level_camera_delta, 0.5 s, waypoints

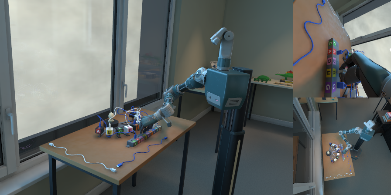R 18 664 1567, -33 87 36, -87 -13 -47, 0, tips 10 37 123, 16 56 127, 6 45 63, -10 43 56, -22 42 51. Base. Camera 714, 2 26 96, 100 -7 0

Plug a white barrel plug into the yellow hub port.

R500509502501500498500t509529486i507466482m500500500r500500500l501499500 B500501500
